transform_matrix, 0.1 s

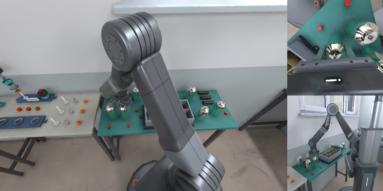R 84 488 92, 0 0 -100, -38 92 0, 55. Base. Camera -120 62 745, 43 50 -75, 76 -65 0
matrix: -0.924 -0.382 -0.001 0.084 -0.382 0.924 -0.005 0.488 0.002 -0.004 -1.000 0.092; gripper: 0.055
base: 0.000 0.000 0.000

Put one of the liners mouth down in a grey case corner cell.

matrix: -0.924 -0.382 -0.001 0.084 -0.382 0.924 -0.004 0.487 0.002 -0.004 -1.000 0.096; gripper: 0.050
